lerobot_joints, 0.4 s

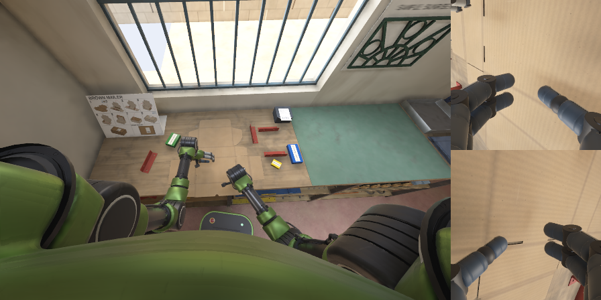R joints -40 -9 97 -3 -96 13, 394 -3 54, 52 18 -83, 72 42 55, 39, tips 0 -29 145, 12 27 147, -12 27 147. L joints 3 0 88 -1 -89 -81, 475 156 63, 12 -62 -78, -17 76 -63, 25, tips 0 22 145, 12 -20 146, -12 -20 146. Torso joints 762. Base. Camera 97 9 948, 46 6 -88, 12 -99 0
{"right_j1.pos": -39.9, "right_j2.pos": -8.7, "right_j3.pos": 97.0, "right_j4.pos": -3.5, "right_j5.pos": -96.0, "right_j6.pos": 13.0, "right_grip.pos": 31, "right_thumb_x.pos": 0.0, "right_thumb_y.pos": -28.9, "right_thumb_z.pos": 145.3, "right_index_x.pos": 11.5, "right_index_y.pos": 27.5, "right_index_z.pos": 146.8, "right_middle_x.pos": -11.5, "right_middle_y.pos": 27.5, "right_middle_z.pos": 146.8, "left_j1.pos": 2.9, "left_j2.pos": 0.0, "left_j3.pos": 88.4, "left_j4.pos": -0.8, "left_j5.pos": -89.3, "left_j6.pos": -80.7, "left_grip.pos": 20, "left_thumb_x.pos": 0.0, "left_thumb_y.pos": 21.7, "left_thumb_z.pos": 145.4, "left_index_x.pos": 11.5, "left_index_y.pos": -20.4, "left_index_z.pos": 146.3, "left_middle_x.pos": -11.5, "left_middle_y.pos": -20.4, "left_middle_z.pos": 146.3, "t1.pos": 761.6, "forward.pos": 0.0, "left.pos": 0.0, "turn_left.pos": 0.0}

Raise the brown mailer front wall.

{"right_j1.pos": -63.7, "right_j2.pos": -16.3, "right_j3.pos": 100.1, "right_j4.pos": 0.4, "right_j5.pos": -86.1, "right_j6.pos": 50.2, "right_grip.pos": 32, "right_thumb_x.pos": 0.0, "right_thumb_y.pos": -29.0, "right_thumb_z.pos": 145.2, "right_index_x.pos": 11.5, "right_index_y.pos": 27.8, "right_index_z.pos": 146.9, "right_middle_x.pos": -11.5, "right_middle_y.pos": 27.8, "right_middle_z.pos": 146.9, "left_j1.pos": 2.8, "left_j2.pos": 0.1, "left_j3.pos": 88.2, "left_j4.pos": 0.5, "left_j5.pos": -88.8, "left_j6.pos": -82.2, "left_grip.pos": 20, "left_thumb_x.pos": 0.0, "left_thumb_y.pos": 22.1, "left_thumb_z.pos": 145.3, "left_index_x.pos": 11.5, "left_index_y.pos": -20.5, "left_index_z.pos": 146.2, "left_middle_x.pos": -11.5, "left_middle_y.pos": -20.5, "left_middle_z.pos": 146.2, "t1.pos": 761.6, "forward.pos": 0.1, "left.pos": 0.0, "turn_left.pos": 0.0}
